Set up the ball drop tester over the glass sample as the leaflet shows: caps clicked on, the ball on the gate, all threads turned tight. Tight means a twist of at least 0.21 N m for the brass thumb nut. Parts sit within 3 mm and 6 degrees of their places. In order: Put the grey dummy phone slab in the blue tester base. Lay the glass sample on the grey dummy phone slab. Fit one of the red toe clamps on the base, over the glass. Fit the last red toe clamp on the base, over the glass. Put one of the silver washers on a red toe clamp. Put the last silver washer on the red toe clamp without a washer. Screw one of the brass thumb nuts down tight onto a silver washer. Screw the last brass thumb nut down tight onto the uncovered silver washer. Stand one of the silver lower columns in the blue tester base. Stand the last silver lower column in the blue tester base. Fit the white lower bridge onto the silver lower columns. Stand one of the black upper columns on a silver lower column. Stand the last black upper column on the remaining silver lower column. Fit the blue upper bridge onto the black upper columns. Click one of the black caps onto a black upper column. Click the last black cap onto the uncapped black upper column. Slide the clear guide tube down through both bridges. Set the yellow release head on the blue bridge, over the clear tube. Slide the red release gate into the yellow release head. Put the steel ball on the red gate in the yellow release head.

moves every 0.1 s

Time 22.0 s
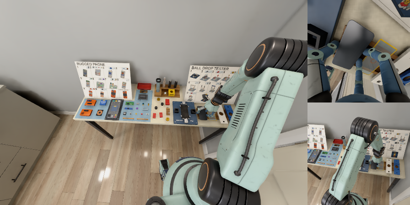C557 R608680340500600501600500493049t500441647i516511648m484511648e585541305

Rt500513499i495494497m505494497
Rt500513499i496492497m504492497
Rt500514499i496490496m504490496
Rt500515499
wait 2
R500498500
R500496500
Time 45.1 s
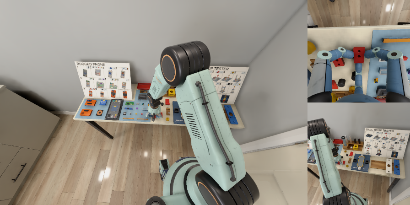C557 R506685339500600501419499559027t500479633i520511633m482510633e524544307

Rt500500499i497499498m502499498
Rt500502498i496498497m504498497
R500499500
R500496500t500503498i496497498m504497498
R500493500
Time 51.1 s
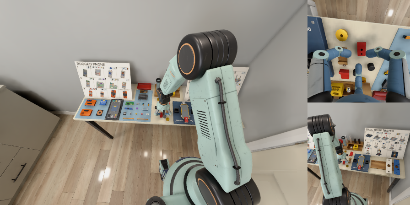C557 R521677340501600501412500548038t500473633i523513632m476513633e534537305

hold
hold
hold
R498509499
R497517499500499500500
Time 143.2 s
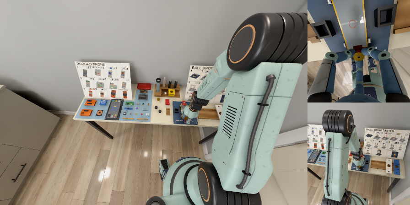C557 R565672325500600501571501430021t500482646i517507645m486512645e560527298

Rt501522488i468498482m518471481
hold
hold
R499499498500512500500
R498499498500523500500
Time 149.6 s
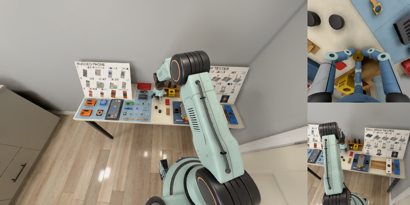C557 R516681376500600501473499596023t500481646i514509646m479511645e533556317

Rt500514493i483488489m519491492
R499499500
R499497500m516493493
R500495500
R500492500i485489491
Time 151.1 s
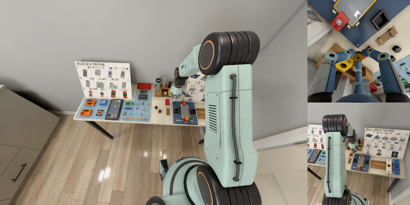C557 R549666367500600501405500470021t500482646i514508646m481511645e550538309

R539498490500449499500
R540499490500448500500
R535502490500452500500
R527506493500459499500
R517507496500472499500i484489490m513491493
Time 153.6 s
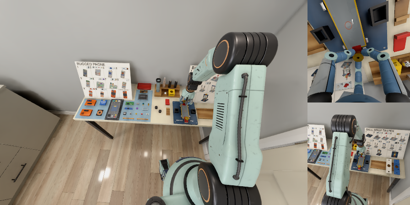C557 R567671361500600501446499584021t500481645i514507646m481510645e561539310

R499501502500555500500
R500501502500555500500
R500501502499555500500
R500501502499556500500
R501501501500555500500
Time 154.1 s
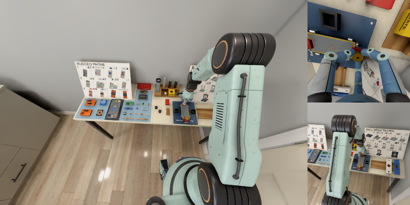C557 R567671362500600500547500588021t500481645i514507646m480509645e560540310

R501501501500555500500t501514493i485489490m512492494
R501501501500555500500
R501501501500556500500
R501501501500556500500
R501501500500555500500
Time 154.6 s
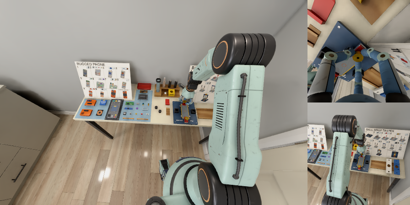C557 R568671363500600500600500504021t500481645i514507645m480510645e561540310

R501501500500555499500
R501501500500556499500
R501501499500556500500
R501501499500556500500
R501501499500555500500t501515493
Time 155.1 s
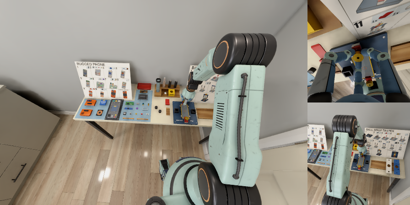C557 R568671362500600500553500415021t500481645i514507646m481510645e561540310

R500501499500555500500t501515493m511490495
R500501499500543499500
R500501500500521499500
hold
hold
Rt501511495i488492493m508493496
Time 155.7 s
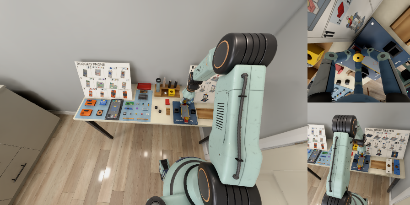C557 R569671362500600500506500400022t500481645i515507646m480510646e561540310

Rt500504499i496497498m503497499
Rt500499500i501500500m499500500
Rt500497500i502501500m498501500
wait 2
R500500500500496500500t500500499
R499500500500477500500t500501500
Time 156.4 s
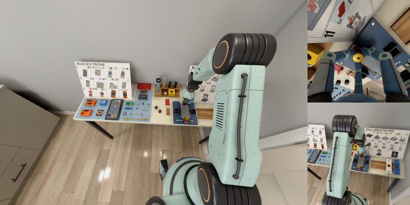C557 R569671362500600500508500400027t500478645i517509646m478511646e561540310

R497500500500456501500
R498499499500446501500m502499500
R499499500500444500500
R500500500501444500500
R499500500500445500500i499498499
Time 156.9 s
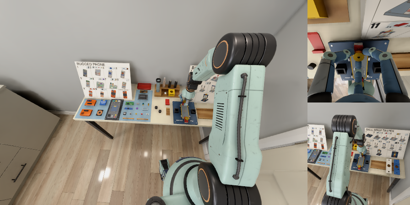C557 R568671362500600500580500440027t500479646i518510646m480510646e561539310

R500500500500445500500
R500500500500445501500
R500500499500445501500
R500500500500445500500i498498499
R500500500500444500500
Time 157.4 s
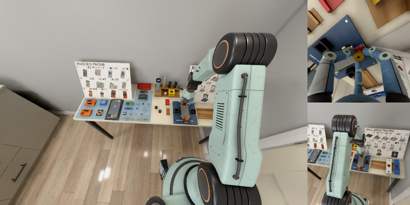C557 R568671362500600501592500540026t500479646i518509646m480510646e561539310

R500500500500445500500
R500499499500445500500t500500499
R500499500500444500500
R500500500500445500500
R500500500500445500500
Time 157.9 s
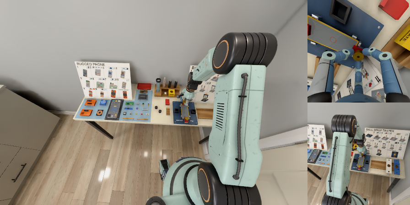C557 R568671362500600501501499600026t500478645i517509646m480510646e561539310

R501500500500444500500t500501500i498498499
R501500500500445500500
R500500500500445500500i498497499
R500500500500445500500t500502500
R500500500500445500500i498496499
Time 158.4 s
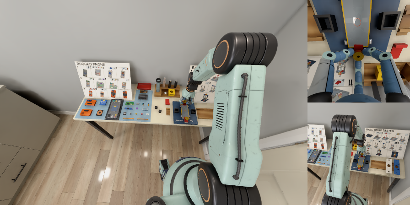C557 R568671362500600501413499550026t500478645i517509646m480510646e561539310

R501499500500445500500
R501499500500445500500
R500500500500444500500i497496499
R500500501500445500500t500501499
R500500501500444500500
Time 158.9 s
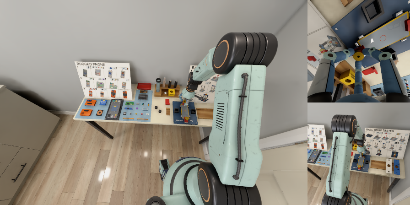C557 R568671362500600500414500450026t500479646i518509646m480510646e561539310

R500500501500445500500i497495498
R500500501501449500500
R500500500501468500500
R500500500500489500500
hold
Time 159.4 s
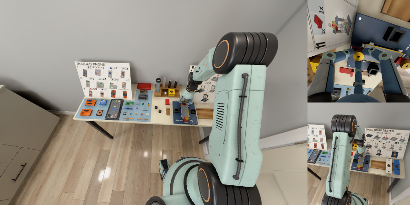C557 R568671362500600500467500406026t500479645i518509646m480510646e561539310

Ri496495497
Rt500497501i498499499m503500501
Ri499501500
Ri500502501m503499501
Rt500501500i497500499m503499499
Rt500507498i489495495m509495495
Rt500512495i483491491m516491491
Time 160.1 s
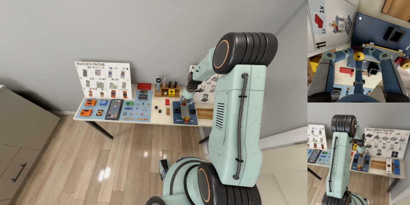C557 R568671362500600500467500406025t500479645i518510646m483510646e561539310

Rt500512495i481490490m518490490
Ri482490490
R500499501500504500500
R500499501500523500500
R500500501500544500500
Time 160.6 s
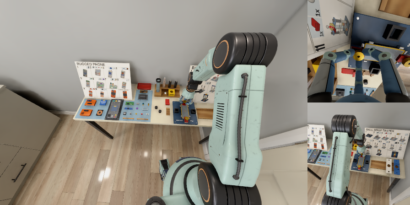C557 R568671362500600500461500408022t500481645i517509646m484510646e561539310

R500500501500554500500i481491490
R500499500500556500500
R500499500500556500500
R501500500500556500500
R501500500500555500500i480493490m515489491
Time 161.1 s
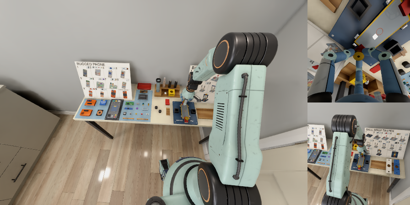C557 R568671362500600501400500495022t500480645i517508646m485510646e561539310

R500500500500555500500
R500500500499556500500
R500499500499555500500
R500500500500555499500
R500500500500555499500
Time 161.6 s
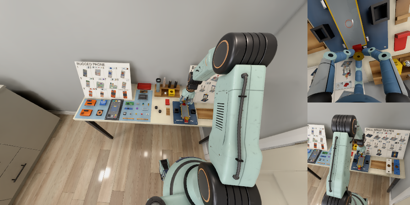C557 R568671362500600500446500584022t500480645i517508646m484509646e561539310

R500499500500556500500
R500500500500556500500
R500500500500555500500
R500500499500555500500
R500500499500555500500
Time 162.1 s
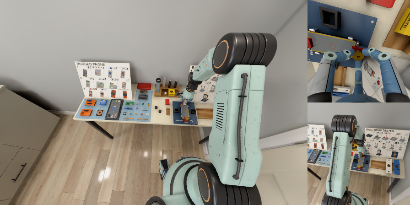C557 R568671362500600500546500589022t500480645i516509646m484509646e561539310

R500500500500555500500
R500500500500556500500
R499500500500556500500
R499500500500555500500
R499500500500555499500
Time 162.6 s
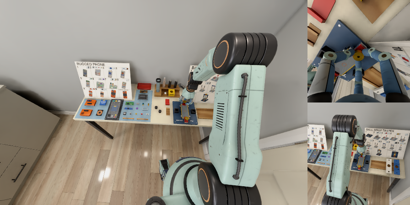C557 R568671362500600500600500504022t500480645i516509646m483509646e561539310

R499500500500555499500i482492490m517491490
R499500500500556500500
R499500500500555500500
R500500501500555500500
R500500501500555500500
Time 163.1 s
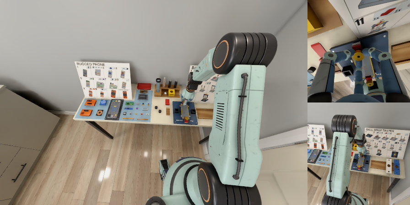C557 R568671362500600500562500421022t500481645i516509646m484510646e561539310

R500500501500551500500
R500500501500532500500
R500500501500511500500
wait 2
Rt500505498i490496496m508495496
Rt500501500i499500500m501500500
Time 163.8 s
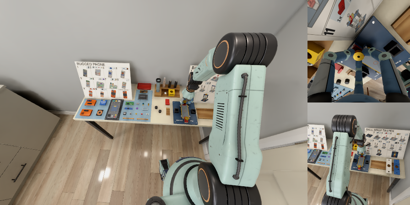C557 R568671362500600500507500400022t500481645i516509646m484510646e561539310

Rt500498500i502501500m498501500
Rt500498500
R500500500
Rt500501500
R500500500500488500500t500501500
R500500500500466500500
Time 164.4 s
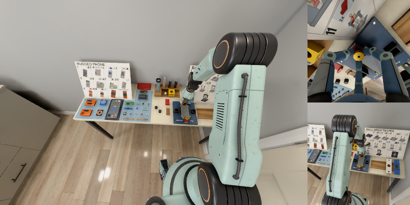C557 R568671362500600501514501401026t500479645i519510646m481511646e561539310

R500500500500450500500
R500500500500445500500
R500500500500444500500
R500500500500444500500
R500500500500445500500
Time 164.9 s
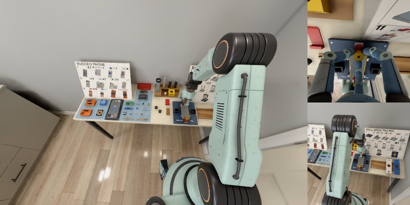C557 R568671362500600500591500459027t500479645i519510646m481511646e561539310

R500500500500445501500
R500500500500445501500
R500500500500445500500
R500500500500445500500
R500500500500445500500
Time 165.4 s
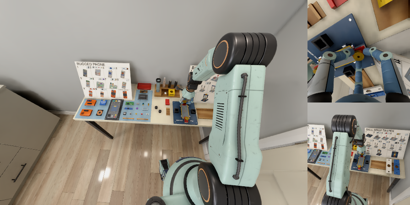C557 R568671362500600500581500559027t500479645i519510646m481511646e561539310

R500500500500445501500
R500500500500445501500
R500500500500444500500
R500500500500445500500
R500500500500445500500
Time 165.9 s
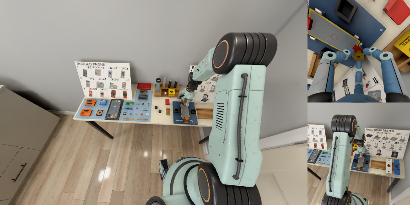C557 R568671362500600500490500599027t500479645i519510646m481511646e561539310

R500500500500445500500t500501499
R500500500500444500500
R500500500500445500500
R500500501500445500500
R500500501500444500500
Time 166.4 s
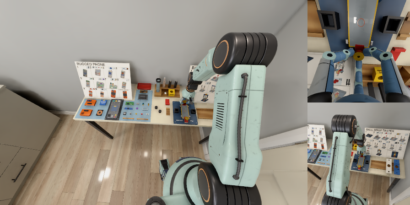C557 R568671362500600500409500541026t500479645i519510646m481511646e561539310

R500500500500444500500
R500500500500445500500
R500500500500445500500
R500500500500444500500
R500500500500444500500t500501500
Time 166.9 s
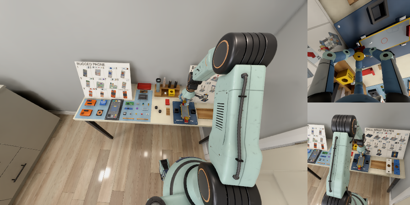C557 R568671362500600500419500441027t500479645i519510646m481511646e561539310

R500500500500445501500
R500500500500458501500
R500500500500479500500
hold
hold
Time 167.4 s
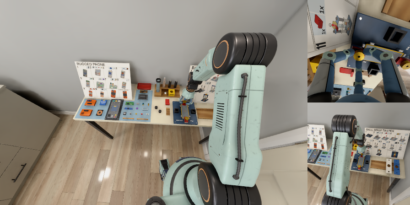C557 R568671362500600500467500406026t500479645i519510646m481511646e561539310

Rt500496502i501501501m503498501
hold
Rt500498501m499500500
Rt500505498i492496496m506497496
Rt500512495i485492492m513493492
Rt500514494i481489490m518490490
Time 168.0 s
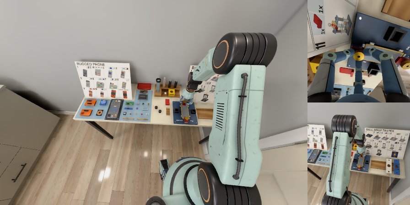C557 R568671362500600500467500406023t500480645i517510645m483509645e561539310

R500500500500504500500t500507497i488493494m512494494
R500500500500523500500i489493495
R500500500500544500500
R500500500500553500500t500507497i487494494m511493494
R500500500500555500500t500509496i485494492m513491493
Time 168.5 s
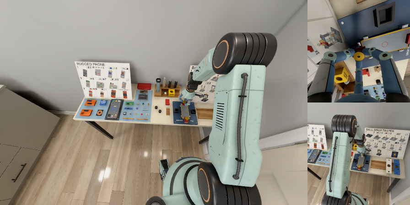C557 R568671362500600501416500446022t500480645i518509645m484510645e561539310

R500500500500555500500t500510495i483493491m514490492
R500500500500555500500t500511495i482492491m515490491
R500500500499555500500i482493491
R500499500499556500500
R500500500500556500500
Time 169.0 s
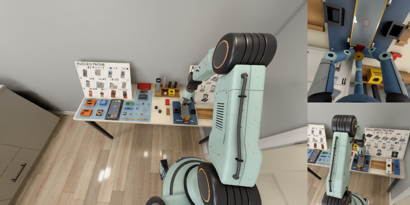C557 R568671362500600500411500546022t500481645i517509645m484509645e561539310

R500500500500555499500
R500499500500556500500
R500500500500556500500
R500500500500555500500
R500500500500555500500
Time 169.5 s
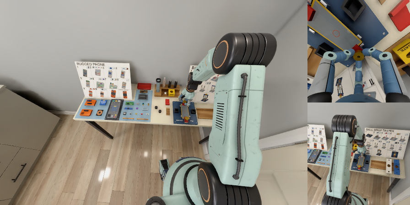C557 R568671362500600501496499600022t500480645i517509645m484509645e561539310

R500500500500555500500
R500500500500555500500
R499500500500556500500
R499500500500555500500
R500500500500555500500
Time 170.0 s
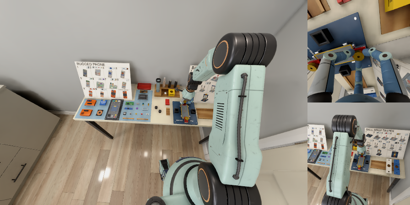C557 R568671362500600500578500562022t500481645i517509645m484509645e561540310

R500500500500555500500
R499500500500555500500
R499500501500556500500
R500500501500556500500
R500500501500555499500
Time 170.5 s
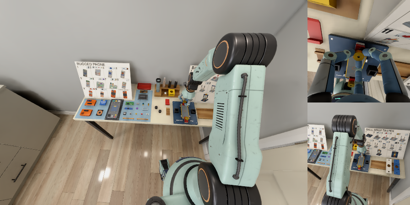C557 R568671362500600501588501453022t500481645i516509645m484509645e561540310

R500500501500555499500
R500500501500555500500
R500500500500555500500
R500500501500551500500
R500500501500532500500
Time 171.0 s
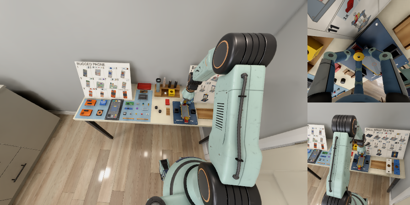C557 R568671362500600501511501401022t500481645i516510645m484509645e561540310

R500500500500512500500
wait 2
Rt500506497i489496495m510493495
Rt500502499i496499498m504498498
R500500501500496500500t500499500i501500500m499501500
R500500501500476500500t500499500i501501500
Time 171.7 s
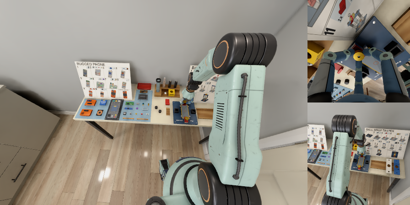C557 R568671362500600501509501400024t500480645i518510645m483510645e561540310

R500500500500454500500
R500500500500445500500
R500500500500443500500
R500500500500442500500
R500500500500442500500i499499500
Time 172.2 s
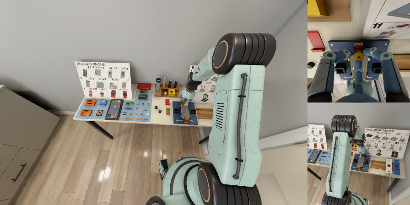C557 R568671362500600500582500443026t500479645i518511645m481510645e561540310

R500500500500442501500
R500500500500443501500t500501500
R501500500500442500500m502499499
R500500500500442500500
R500500500500443500500
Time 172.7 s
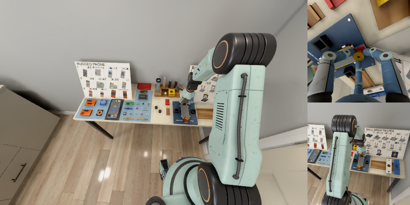C557 R568671362500600500588500547026t500479645i518511646m482510645e561539310

R500500500500443500500m502500499
R500500500500443501500i500499499
R500500500500443501500t500501499m503500499
R500500500500443500500
R500500501500442500500m503500500
